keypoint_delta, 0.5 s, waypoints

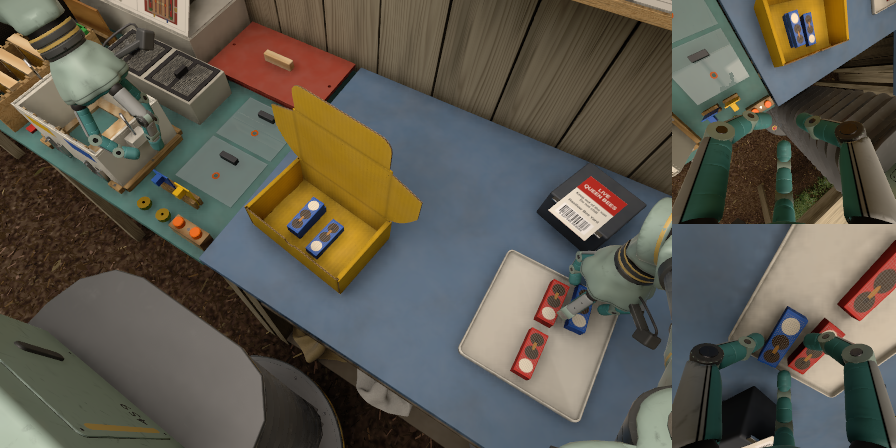R 374 685 209, 0 100 0, -89 0 46, 52, tips 0 -34 147, 29 17 146, -30 17 146. L -314 483 406, 33 91 -27, 80 -42 -42, 34, tips 0 25 147, 21 -12 147, -22 -13 147. Base. Camera 1524, -5 88 47, 100 5 0

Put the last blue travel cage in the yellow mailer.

R500518500497500503505500499t500503500i499499500m501499500 L500500500503498498496502502t500500500i501500500m500500499 B500500500
